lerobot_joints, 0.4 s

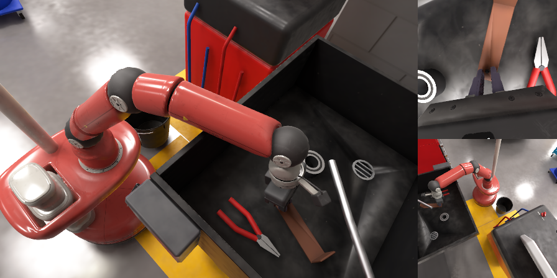R joints 63 33 -11 58 2 69 -168, 278 -618 734, 4 -34 -94, -99 -11 0, 16. Torso joints 177. Camera -9 -565 1331, 41 30 -86, 68 -73 7
{"j1.pos": 63.1, "j2.pos": 32.9, "j3.pos": -10.8, "j4.pos": 58.4, "j5.pos": 1.8, "j6.pos": 69.4, "j7.pos": -167.7, "grip.pos": 15, "t1.pos": 176.8}

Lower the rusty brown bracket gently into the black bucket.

{"j1.pos": 62.1, "j2.pos": 29.8, "j3.pos": -10.9, "j4.pos": 65.1, "j5.pos": 1.2, "j6.pos": 66.0, "j7.pos": -167.1, "grip.pos": 15, "t1.pos": 176.2}
